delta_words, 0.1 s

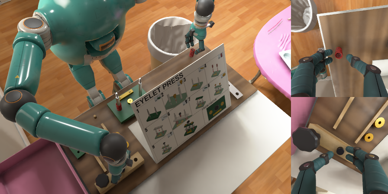R -81 812 187, 0 100 0, 28 0 96, 30, tips 0 -24 145, 12 24 147, -12 23 147. L 237 830 760, 0 100 0, 47 0 -88, 34, tips 0 26 145, 12 -25 146, -12 -25 147. Base. Camera 900, 0 86 51, 100 -1 0

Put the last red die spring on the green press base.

R right 0 open 1t500499500i500500500m500501500 L down 8 near 1 tipaway 0 close 7t500496500i500505500m500505500
